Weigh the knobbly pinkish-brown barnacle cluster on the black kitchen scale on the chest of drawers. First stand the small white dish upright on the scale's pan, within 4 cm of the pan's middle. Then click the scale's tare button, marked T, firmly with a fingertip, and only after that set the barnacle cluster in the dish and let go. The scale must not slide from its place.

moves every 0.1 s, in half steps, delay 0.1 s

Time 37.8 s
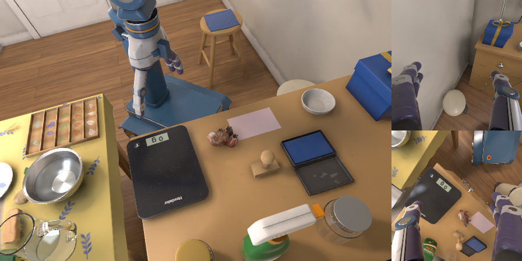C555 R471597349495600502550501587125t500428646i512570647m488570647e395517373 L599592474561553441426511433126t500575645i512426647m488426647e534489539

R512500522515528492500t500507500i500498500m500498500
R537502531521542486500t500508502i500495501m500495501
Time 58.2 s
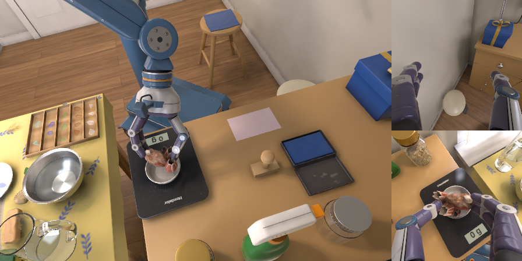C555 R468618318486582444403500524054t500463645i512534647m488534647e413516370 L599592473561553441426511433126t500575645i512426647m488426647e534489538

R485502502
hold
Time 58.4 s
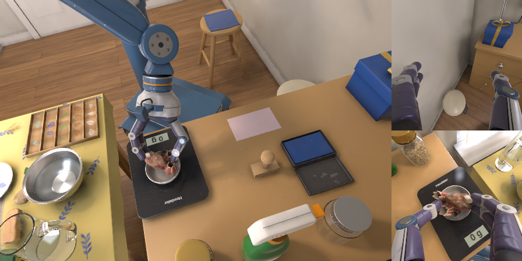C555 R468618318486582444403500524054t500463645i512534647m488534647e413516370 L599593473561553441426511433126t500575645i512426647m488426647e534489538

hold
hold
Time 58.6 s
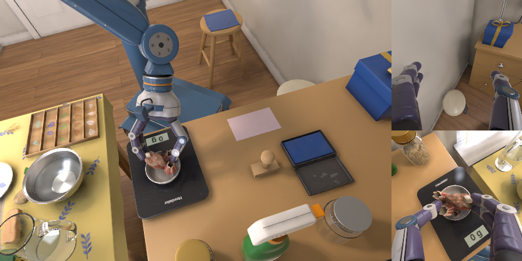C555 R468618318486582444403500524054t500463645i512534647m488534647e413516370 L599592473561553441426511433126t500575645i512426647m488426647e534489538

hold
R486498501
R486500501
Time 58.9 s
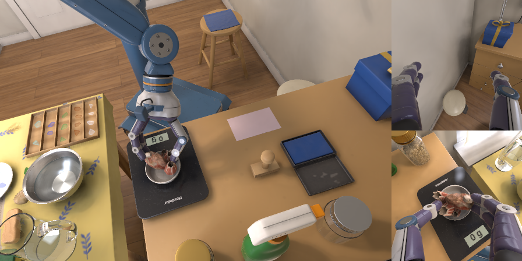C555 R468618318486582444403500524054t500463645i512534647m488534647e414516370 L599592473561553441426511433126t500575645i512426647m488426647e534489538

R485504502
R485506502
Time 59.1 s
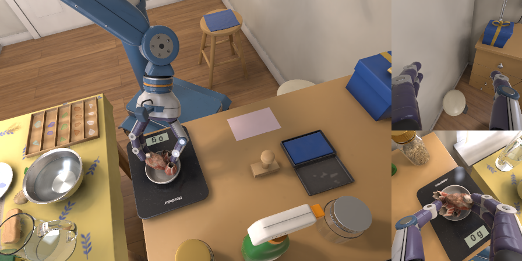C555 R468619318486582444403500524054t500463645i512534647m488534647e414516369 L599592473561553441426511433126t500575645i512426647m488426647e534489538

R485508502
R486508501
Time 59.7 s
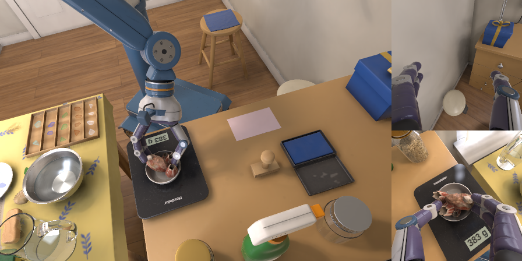C555 R468622318486582444403500524053t500464645i512534647m488534647e417516369 L599592474561553441426511433126t500575645i512426647m488426647e534489538

hold
hold
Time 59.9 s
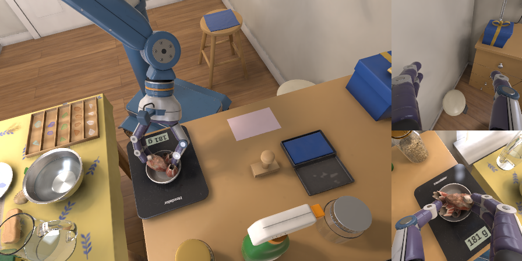C555 R468622318486582444403500524053t500464645i512534647m488534647e416516369 L599592473561553441426511433126t500575645i512426647m488426647e534489538

hold
hold
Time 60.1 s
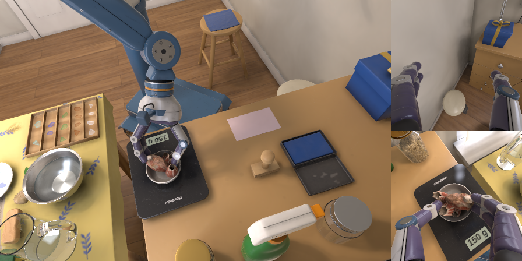C555 R468622318486582444403500524053t500464645i512534647m488534647e416516369 L599592473561553441426511433126t500575645i512426647m488426647e534489538

Rt500510499i500493499
R486494501t500504500i500497500m500496500
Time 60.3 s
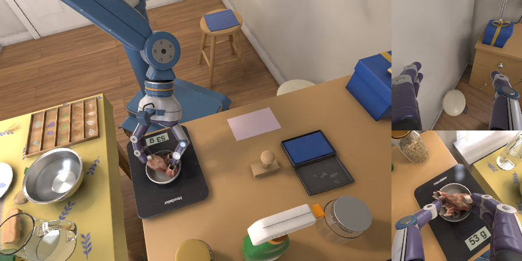C555 R468622318486582444403500524054t500463645i512534647m488534647e416516369 L599592473561553441426511433126t500575645i512426647m488426647e534489538

Rt500499500i500501500m500501500
Rt500497500i500503500m500503500
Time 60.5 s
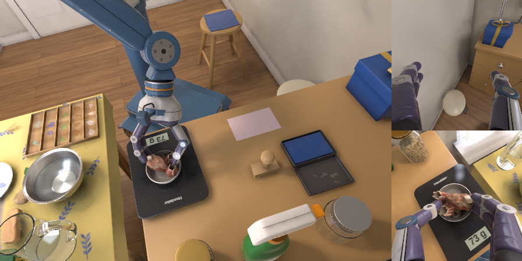C555 R468621318486582444403500524055t500463645i512535647m488535647e416516369 L599592473561553441426511433126t500575645i512426647m488426647e534489538

Rt500496500i500504500m500504500
Rt500493500i500508500m500508500
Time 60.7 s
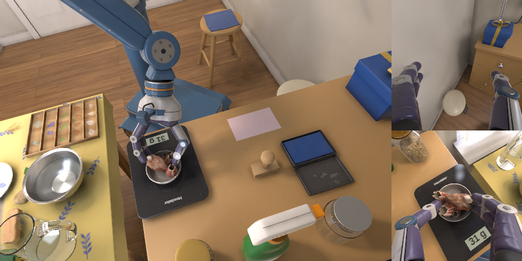C555 R468621318486582444403500524059t500461645i512536647m488537647e416516369 L599592473561553441426511433126t500575645i512426647m488426647e534489538

Rt500493500i500506500m500506500
Rt500496500
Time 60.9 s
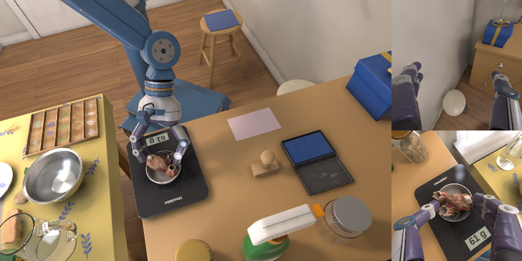C555 R468621318486582444403500524068t500456645i512541647m488541647e416516369 L599592473561553441426511433126t500575645i512426647m488426647e534489538

Rt500499500
R485494502t500495500i500507500m500506500
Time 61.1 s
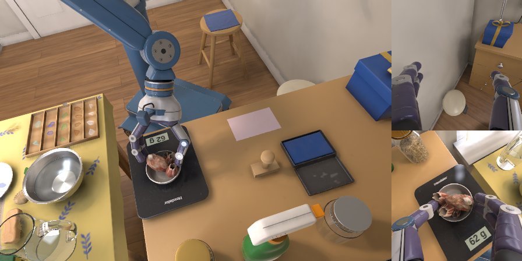C555 R468621318486582444403500524070t500455645i512542647m488543647e416516369 L599592473561553441426511433126t500575645i512426647m488426647e534489538

R486484503t500484500i500518500m500517500
R485472505
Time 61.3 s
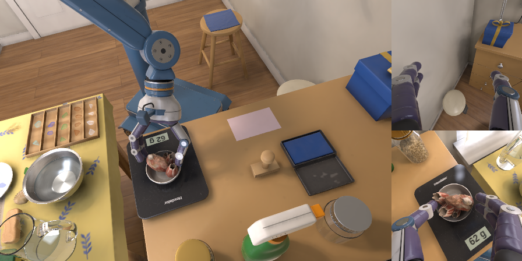C555 R468620318486582444403500524089t500446646i512553647m488552647e415516369 L599592473561553441426511433126t500575645i512426647m488426647e534489538

R486452509
R489436515
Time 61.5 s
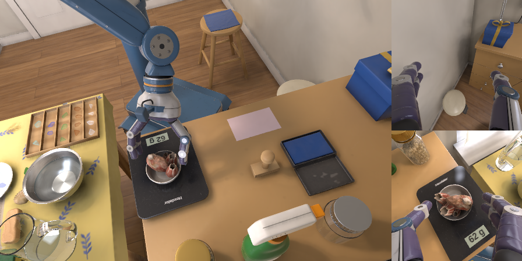C555 R468617319486582444403500524101t500440645i512558647m488558647e412516370 L599593473561553441426511433126t500575645i512426647m488426647e534489538

R497428524
R504432537
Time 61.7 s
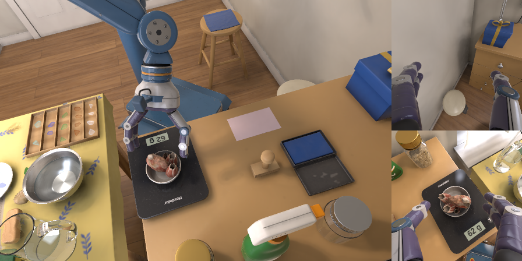C555 R469609321486582444403500524102t500440645i512559647m488559647e409514371 L599592473561553441426512433126t500575645i512426647m488426647e534489538

R512442546
R518452555
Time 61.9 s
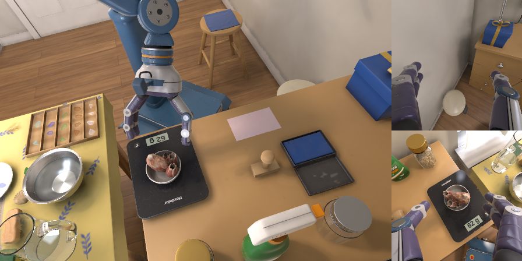C555 R472603326486582444403500524103t500439645i512560647m488559647e411508374 L599592473561553441426512433126t500575645i512426647m488426647e534489538

R521458557
R519464556
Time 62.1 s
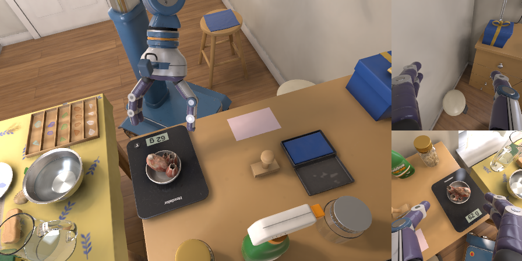C555 R476599331486581444403500524103t500439645i512560647m488559647e416501378 L599592473561553441426512433126t500575645i512426647m488426647e534489538

R513472542
R505482527
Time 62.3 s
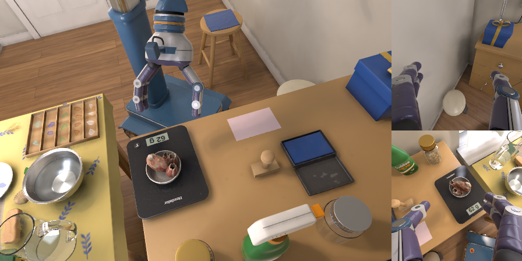C555 R479595337486581444403500524103t500439645i512560647m488559647e421495382 L599593474561553441426511433126t500575645i512426647m488426647e534489538

R496492513501500499500
hold
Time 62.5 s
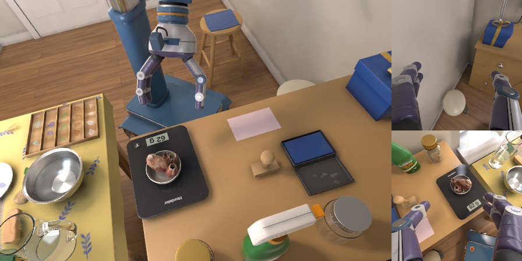C555 R479595338486581444403500524103t500439645i512560647m488559647e423493384 L599593473561553441426511433126t500575645i512426647m488426647e534489538

hold
hold
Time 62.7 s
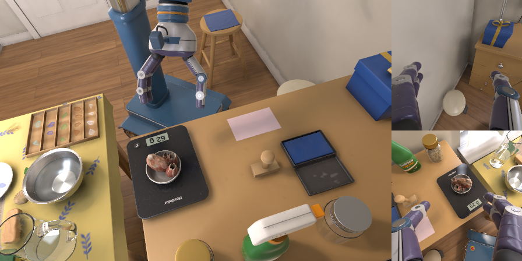C555 R479595338487582444403500524103t500439645i512560647m488559647e423493383 L599592473561553441426512433126t500575645i512426647m488426647e534489538

hold
hold
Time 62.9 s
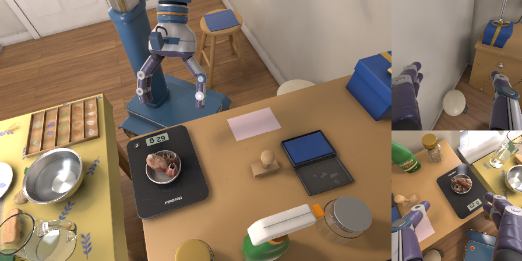C555 R479595338487582444403500524103t500439645i512560647m488559647e422493383 L599592473561553441426511433126t500575645i512426647m488426647e534489538

hold
hold
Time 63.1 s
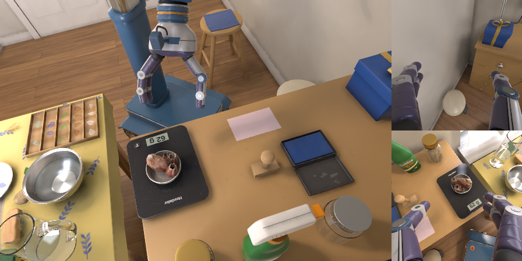C555 R479595338487582444403500524103t500439645i512560647m488559647e422493383 L599592473561553441426511433126t500575645i512426647m488426647e534489538

hold
hold
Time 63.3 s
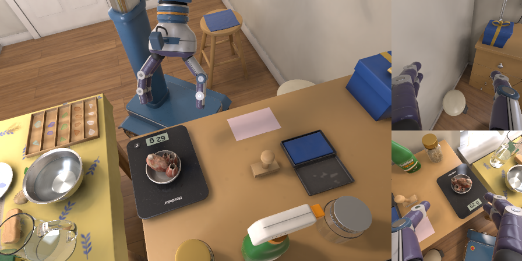C555 R479595338487582444403500524103t500439645i512560647m488559647e422493383 L599592473561553441426511433126t500575645i512426647m488426647e534489538

hold
hold
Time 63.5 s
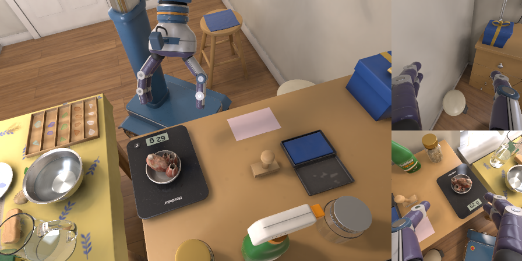C555 R479595338487582444403500524103t500439645i512560647m488559647e422493383 L599592473561553441426511433126t500575645i512426647m488426647e534489538

hold
hold
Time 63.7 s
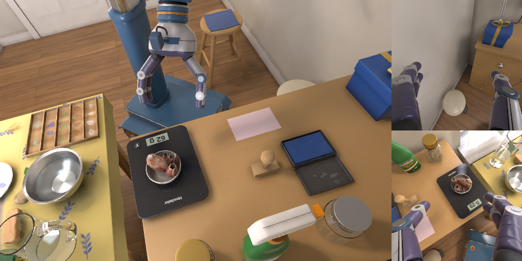C555 R479595338487582444403500524103t500439645i512560647m488559647e422493383 L599592473561553441426511433126t500575645i512426647m488426647e534489538

done
